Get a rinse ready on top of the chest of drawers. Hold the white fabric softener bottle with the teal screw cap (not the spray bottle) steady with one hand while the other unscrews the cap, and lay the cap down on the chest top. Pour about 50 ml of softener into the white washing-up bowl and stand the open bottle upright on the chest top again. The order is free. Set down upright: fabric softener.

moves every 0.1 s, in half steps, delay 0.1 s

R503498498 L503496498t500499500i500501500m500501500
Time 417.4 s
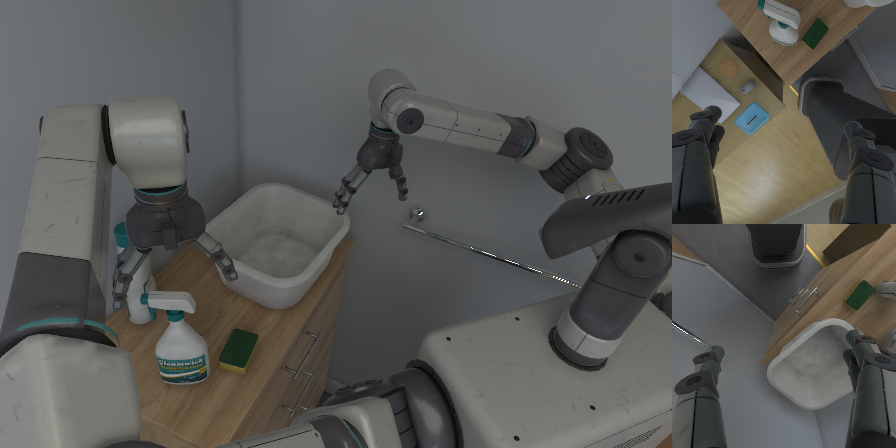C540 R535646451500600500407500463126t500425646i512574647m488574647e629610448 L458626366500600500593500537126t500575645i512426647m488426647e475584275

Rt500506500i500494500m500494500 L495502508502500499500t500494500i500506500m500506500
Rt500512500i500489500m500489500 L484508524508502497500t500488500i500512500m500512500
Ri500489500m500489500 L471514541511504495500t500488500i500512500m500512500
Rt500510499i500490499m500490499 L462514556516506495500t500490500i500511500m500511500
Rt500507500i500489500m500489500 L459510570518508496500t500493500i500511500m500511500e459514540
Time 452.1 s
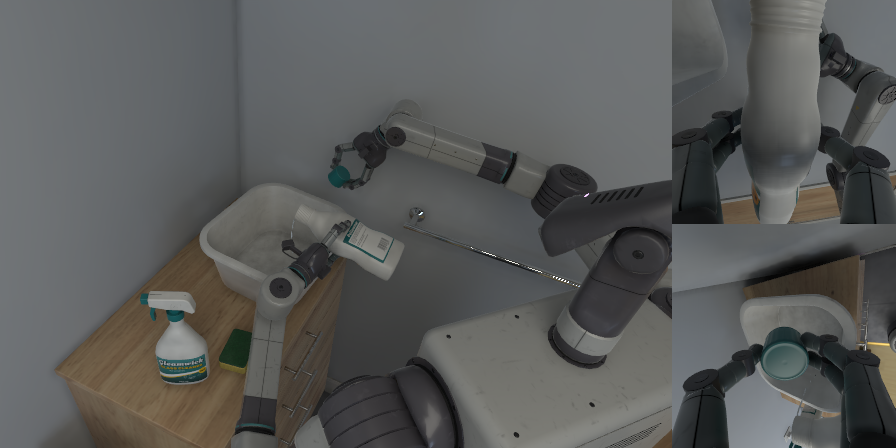C540 R523674516447583516569554451039t500471645i512525646m488529646e635633453 L523682463557494582514402484059t500533644i512457647m488457646e489712324

hold
hold
hold
hold
hold
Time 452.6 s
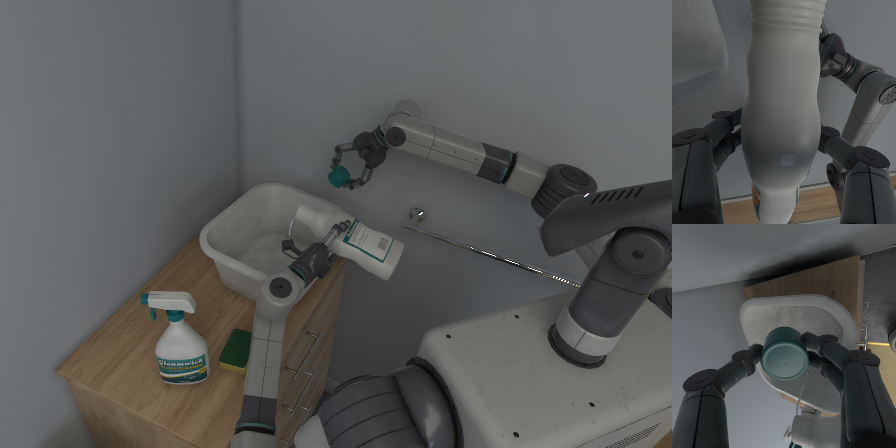C540 R523674516447583516569554451039t500471645i512525646m488529646e635633453 L523682463557495582514402484059t500533644i512457647m488457646e489712325

hold
hold
hold
hold
hold
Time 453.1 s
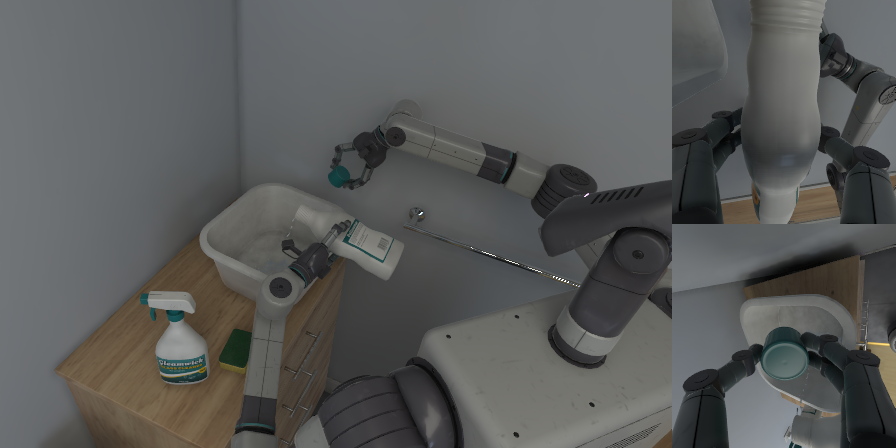C540 R523674516447583516569554451039t500471645i512525646m488529646e635633453 L523682463557495582514402484059t500533644i512457647m488457646e489712325

hold
hold
hold
hold
hold
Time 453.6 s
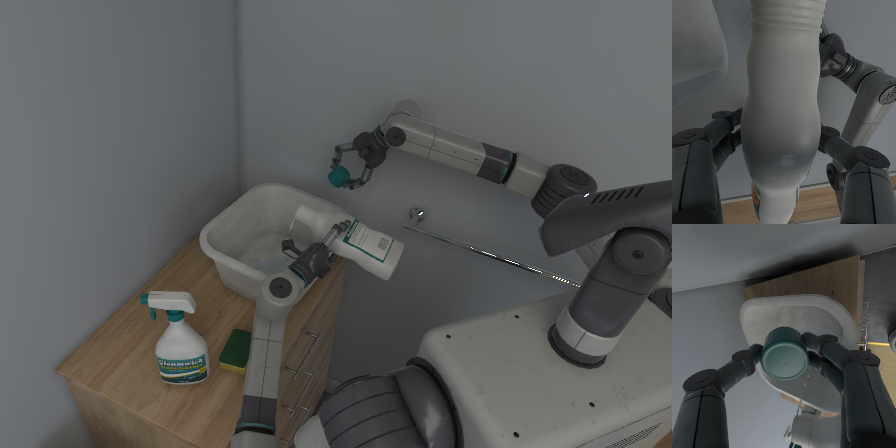C540 R523674516447583516569554451039t500471645i512525646m488529646e635633453 L523682463557495582514402484059t500533644i512457647m488457646e489712325

hold
L502494496500500496500
hold
hold
hold
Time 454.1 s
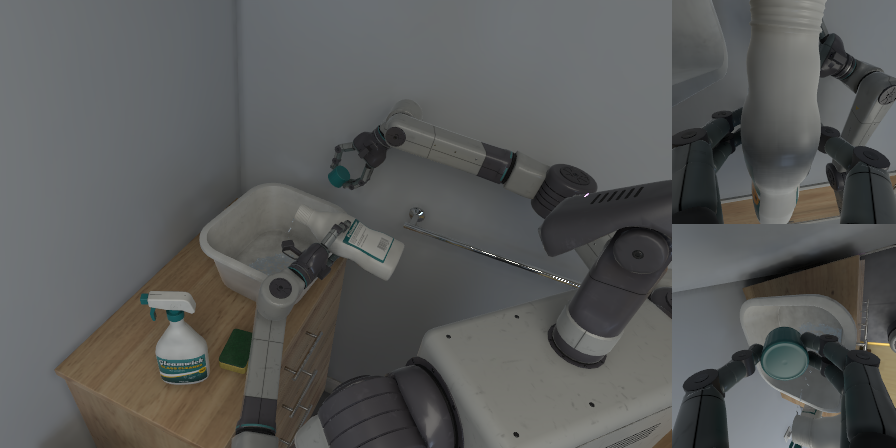C540 R523674516447583516569554451039t500471645i512525646m488529646e635633453 L523682463557494582513402484059t500533644i512457647m488457646e490712324

L502494499500500496500
hold
hold
hold
hold
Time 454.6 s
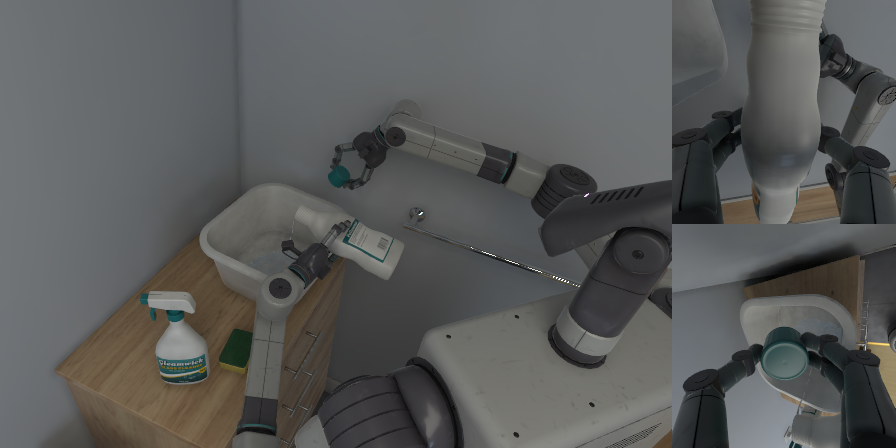C540 R523674516447583516569554451039t500471645i512525646m488529646e635633453 L523682463557494582513402484059t500533644i512457647m488457646e490713325

hold
hold
hold
hold
hold
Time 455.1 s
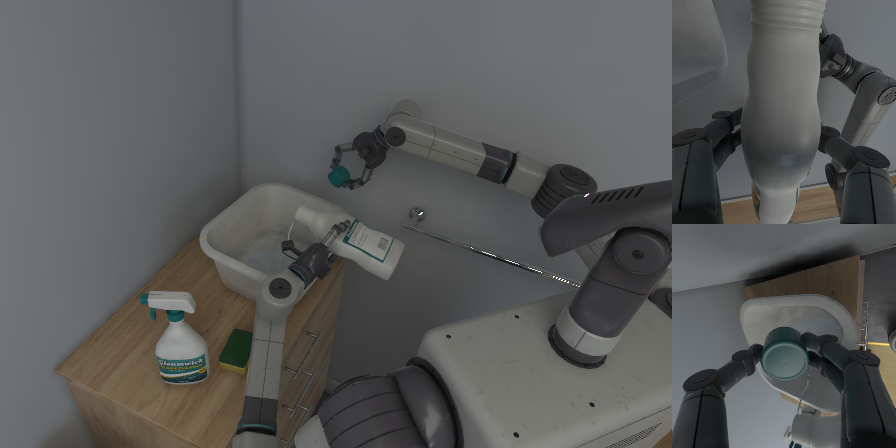C540 R523674516447583516569554451039t500471645i512525646m488529646e635633453 L523682463557494582513402484059t500533644i512457647m488457646e490713325

hold
hold
hold
hold
hold
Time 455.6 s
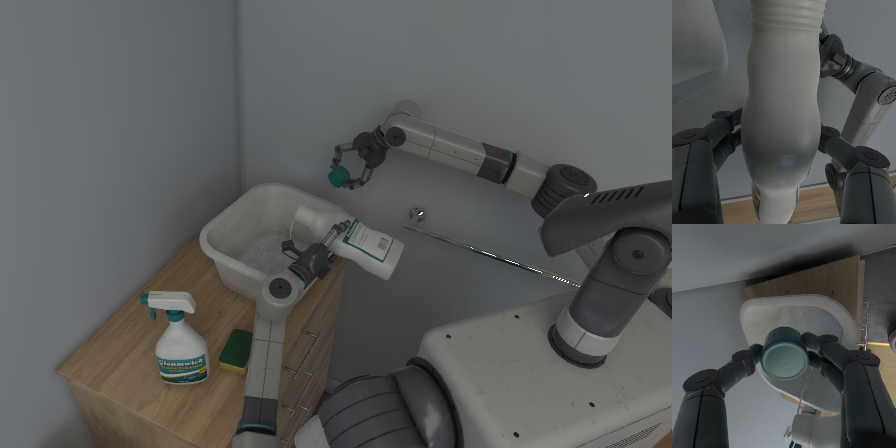C540 R523674516447583516569554451039t500471645i512525646m488529646e635633453 L523682463557494582513402484059t500533644i512457647m488457646e490713325

hold
hold
hold
hold
hold
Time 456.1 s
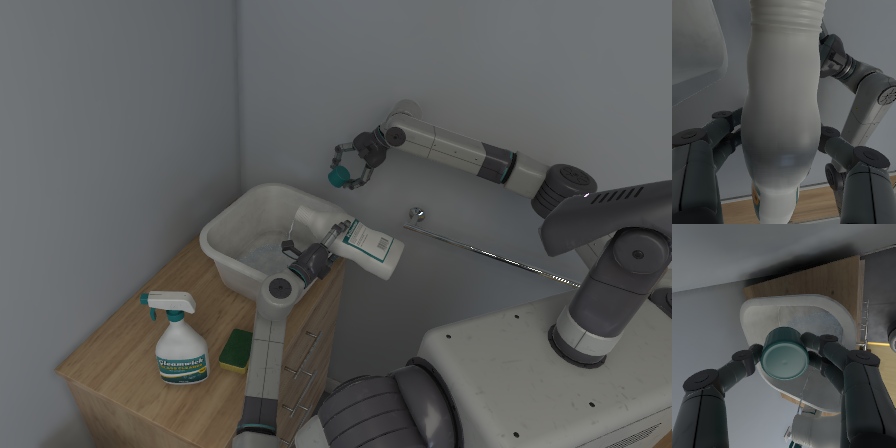C540 R523674516447583516569554451039t500471645i512525646m488529646e635633453 L523682463557494582513402484059t500533644i512457647m488457646e490713325

hold
hold
hold
hold
hold
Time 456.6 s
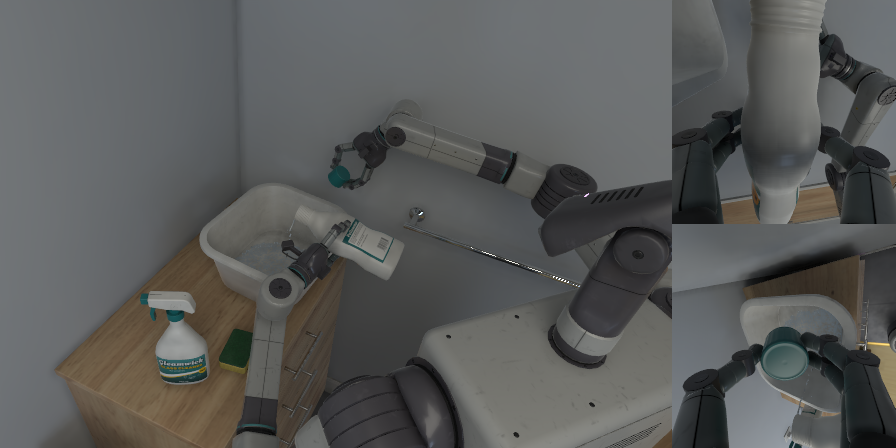C540 R523674516447583516569554451039t500471645i512525646m488529646e635633453 L523682463557494582513402484059t500533644i512457647m488457646e490713325

hold
hold
hold
hold
hold
